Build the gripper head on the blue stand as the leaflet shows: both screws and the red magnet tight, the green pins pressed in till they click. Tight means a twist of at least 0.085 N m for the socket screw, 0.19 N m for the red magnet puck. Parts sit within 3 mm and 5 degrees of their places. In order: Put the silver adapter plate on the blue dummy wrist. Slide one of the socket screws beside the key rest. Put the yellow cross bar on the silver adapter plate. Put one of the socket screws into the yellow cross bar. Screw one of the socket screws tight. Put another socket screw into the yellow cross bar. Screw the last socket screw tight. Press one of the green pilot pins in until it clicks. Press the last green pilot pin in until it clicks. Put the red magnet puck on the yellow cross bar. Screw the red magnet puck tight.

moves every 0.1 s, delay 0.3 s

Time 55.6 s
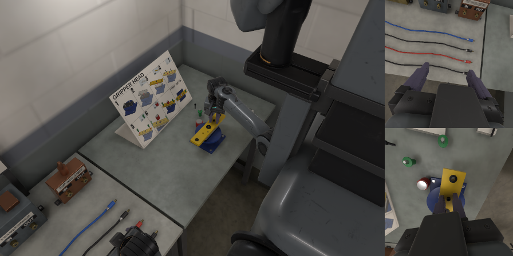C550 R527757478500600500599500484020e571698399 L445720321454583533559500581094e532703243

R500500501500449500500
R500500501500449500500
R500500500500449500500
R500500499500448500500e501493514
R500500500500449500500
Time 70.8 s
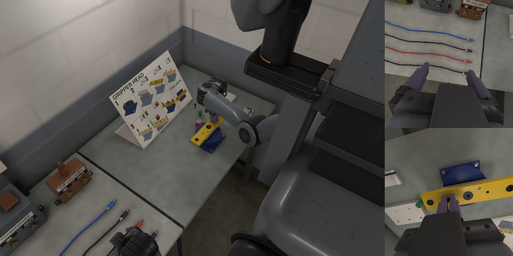C550 R527757478500600500425500434008e554688405 L445720321454583533559500581094e532703243

R500499500500529500500
R500499500500510500500
hold
hold
R500499500500500500514
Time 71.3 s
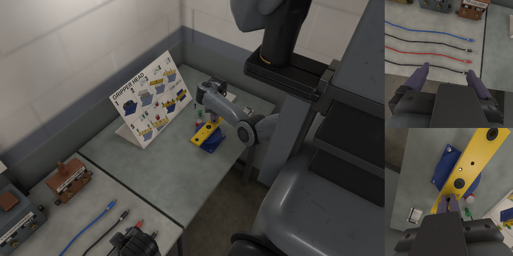C550 R527757478500600500400500496008e553688405 L445720321454583533559500581094e532703243

R500499500500500500511
hold
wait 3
R500501499500488500500
R500501500500467500500e515510497
R501500500500453500500
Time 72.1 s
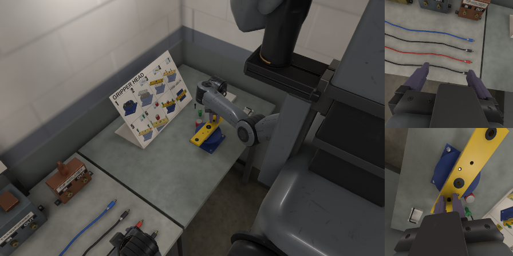C550 R527757478500600500400500496019e553687405 L445720321454583533559500581094e532703243

R501500500500449500500
R500500500500448501500
R500500500500448501500
R501500500500448500500
R500500500500448500500
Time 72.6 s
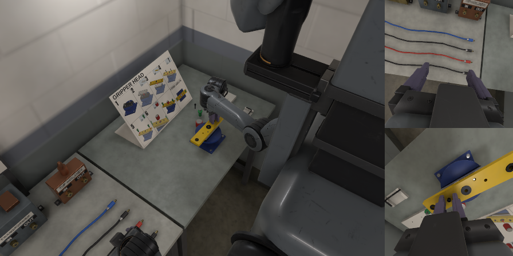C550 R527757478501600500422501438019e560692403 L445720321454583533559500581094e532703243

R500500500500449501500
R500500500500449501500
R500500500500449500500
R500500500500449500500
R500500500500448501500
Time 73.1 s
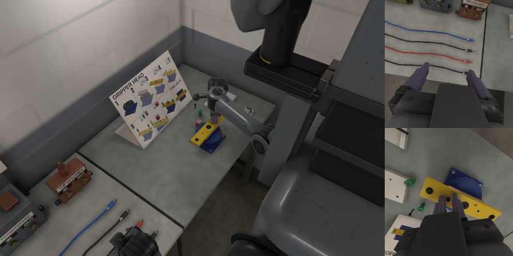C550 R527757478500600500511500401019e567696400 L445720321454583533559500581094e532703243

R500500500499448501500
R500500500500449500500
R500500501500449500500
R500500500500449500500
R500499500500449500500
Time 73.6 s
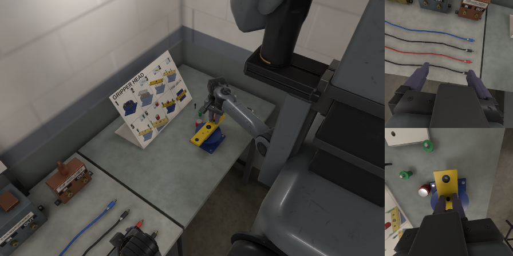C550 R527757478500600500594500466019e571698399 L445720321454583533559500581094e532703243

R500500500500449500500
R500500500499448500500
R500500501499448500500e500494511
R500500501500449501500
R500500500500449501500
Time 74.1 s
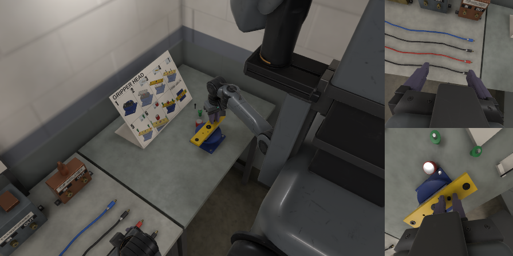C550 R527757478500600500585500552019e572698400 L445720321454583533559500581094e532703243

R500500499500449500500
R500500500500449500500
R500499501499449500500
R500500500499448500500
R499500500500448500500
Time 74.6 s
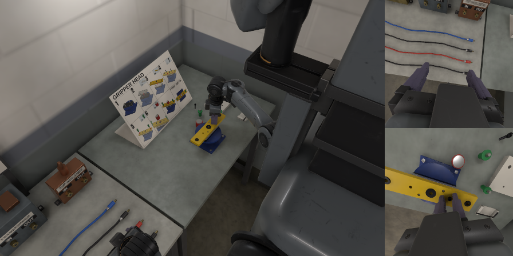C550 R527757478500600500492500600019e573694407 L445720321454583533559500581094e532703243

R500500500500449500500
R501500500500449500500e505489516
R500499500499449500500e502494508
R500500499499449500500e499499501
R500501500500449500500e500500500
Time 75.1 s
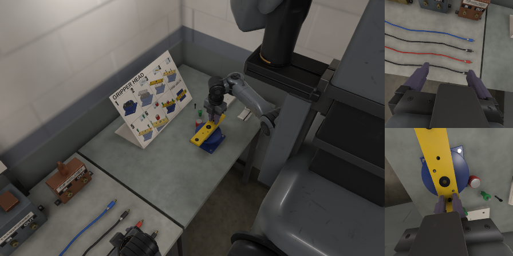C550 R527757478500600500411500546019e576688417 L445720321454583533559500581094e532703243

R500500500500449500500e501499502
R500500500500460500500e500499502
R500500501500481501500
hold
hold
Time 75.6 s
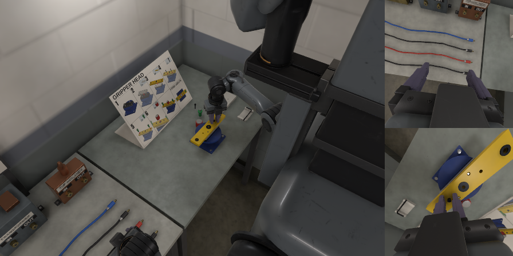C550 R527757478500600500408500460019e576687418 L445720321454583533559500581094e532703243

hold
R499500499500500500480
hold
R500500500
hold
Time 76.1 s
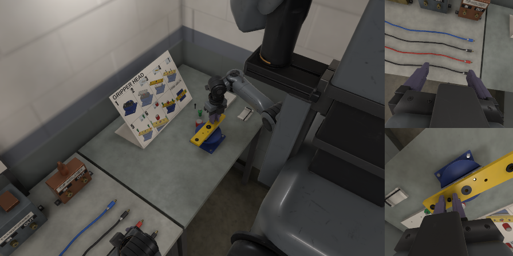C550 R527757478500600500416500445019e576687418 L445720321454583533559500581094e532703243

hold
hold
R500500500500512500500
R499500500500534500500e494508487
R499500500500548499500
R500500500500551500500
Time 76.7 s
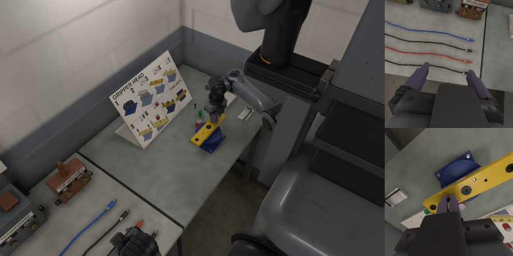C550 R527757478500600500415500447008e576688418 L445720321454583533559500581094e532704243

R500500500500552500500
R500500500500553500500
R501500500500552500500
R501500500500552500500
R501500500500552500500
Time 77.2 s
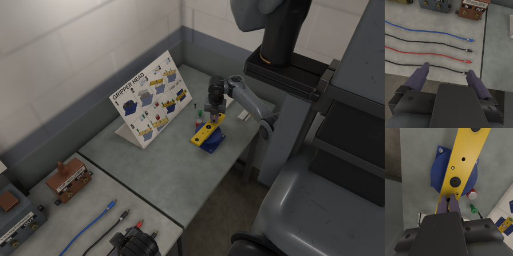C550 R527757478500600500403500526008e573692410 L445720321454583533559500581094e532703243

R502500500500552500500
R502500499499552500500
R502500499499552500500
R502500499499552499500
R502500498499552499500
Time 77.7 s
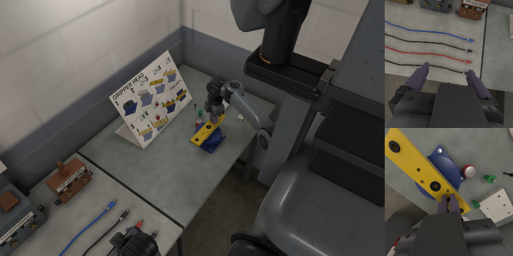C550 R526757478500600500479500598008e572697402 L445720321454583533559500581094e532703243

R502499498499552500500
R502499498499552500500
R502499497499553499500
R502499497499552499500
R501499497499552500500
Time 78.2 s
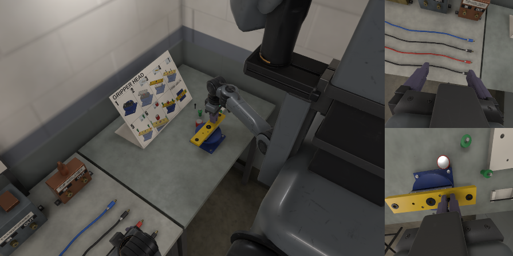C550 R527757479499600500564500577008e571698399 L445720321454583533559500581094e532703243

R501499497499552500500
R501499497498552500500
R500499497498552500500
R500499497499552500500
R500499497499552500500
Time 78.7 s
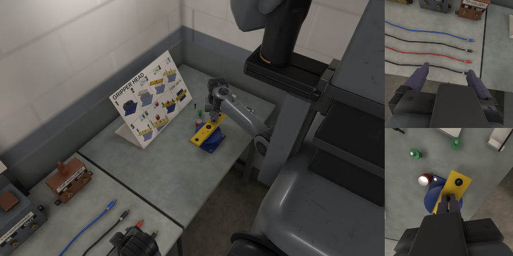C550 R527757479500600501597500477008e568697400 L445720321454582533559500581094e532703243

R499499497499552500500
R499499497499552500500
R499499498499552501500e481489507
R499499498500552501500
R499499498500553500500
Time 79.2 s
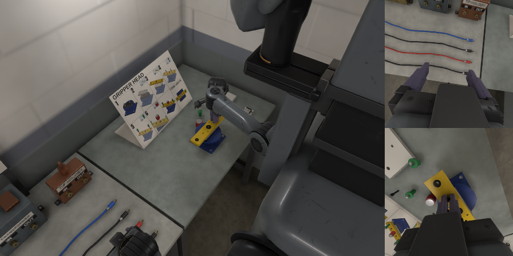C550 R527757479500600500543500410008e564694402 L445720321454583533559500581094e532703243

R499499498499553500500e485489505
R499499498499553500500e495495503
R499499499499552500500e499498501
R499500499500552500500e499499501
R499500500500552500500e498499501
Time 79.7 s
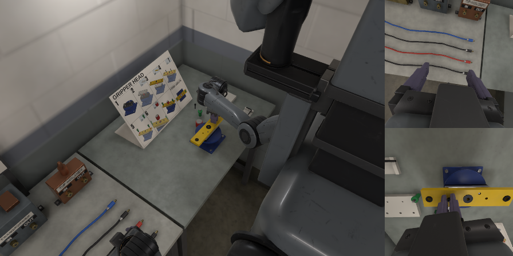C550 R527757478500600500447500415009e554689404 L445720321454582533559500581094e532703243

R500500500500540500500
R500500500500520500500
hold
hold
R500500500500500500514
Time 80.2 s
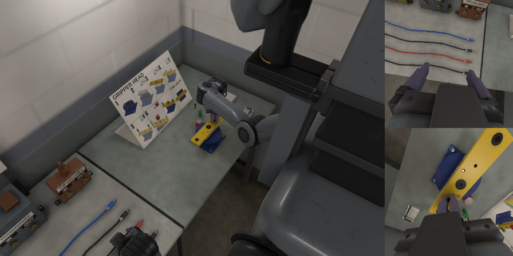C550 R527757478500600500400500491009e552688405 L445720321454583533559500581094e532703243

R500500500500500500512
hold
hold
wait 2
R500498500e504501501
R498492504500498500500e507500505
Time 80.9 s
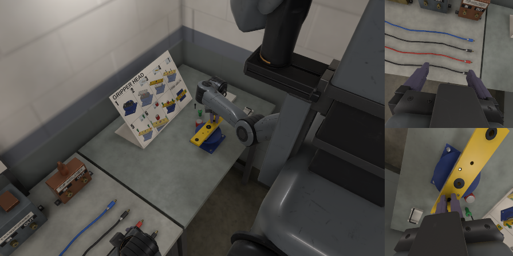C550 R527757478500600500400500496020e552687405 L445720321454583533559500581094e532703243

R496487508500493500500e508499509
R495489507500479500500e510502506
R496495504500463500500e513506501
R498499503500457500500e513507498
R498500503500456500500
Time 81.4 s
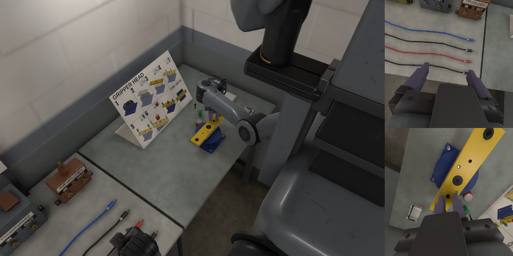C550 R526754480500600500400500491020e554687407 L445720321454583533559500581094e532703243

R498499503500456501500
R498499503500455501500
R498500503500455500500
R498500503500456500500
R499500503500456501500
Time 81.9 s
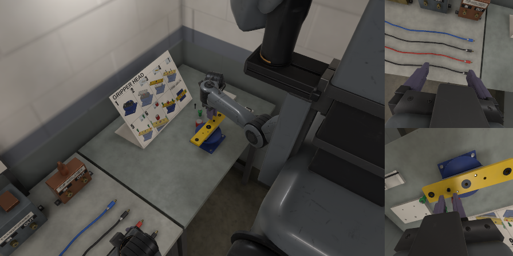C550 R524752482500600500436500423020e560690406 L445720321454583533559500581094e532703243

R499499503500456501500
R498500502500456500500
R498500502500456500500
R498500503500456501500
R498500503500456501500
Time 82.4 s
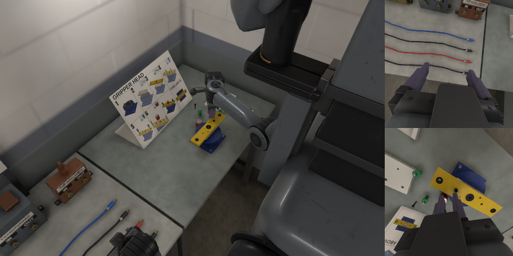C550 R523752484500600500526500404020e565693405 L445720321454583533559500581094e532703243

R498500503500456500500
R498500503500456500500
R498499503500456500500
R498499503500456500500
R498500504500456500500
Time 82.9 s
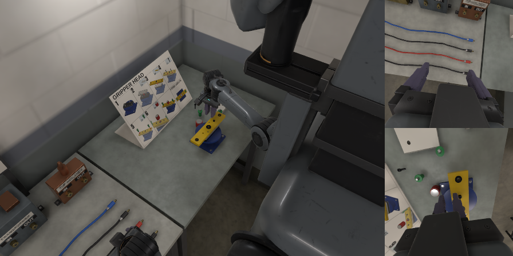C550 R522752485500600500587500450020e566693406 L445720321454583533559500581094e532703243

R498501504499459500500
R498500503499467500500
R498499502500476501500
R499500501500488501500
R500501500500497500500
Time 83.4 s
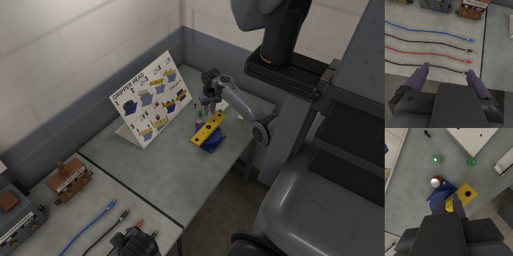C550 R521752487501600500593500537020e567690410 L445720321454583533559500581094e532703243

hold
hold
hold
B499494504
B496485510
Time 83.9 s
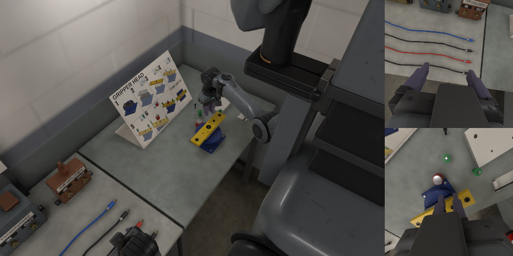C550 R521752487500600500585500552020e567690411 L445720321454583533559500581094e532703243

B494474518
B492464524
B491455530
B489448535
B488443539
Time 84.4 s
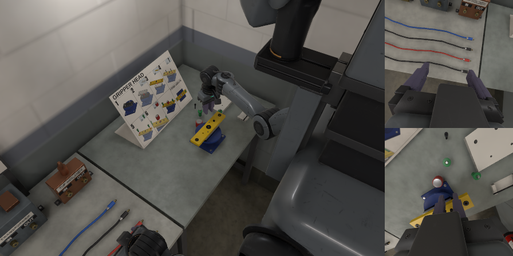C550 R520752492500600500583500556020e570690418 L453720322453583531555500584094e544703249

B488439542
B488437543
B488436543
B488438542
B488442539
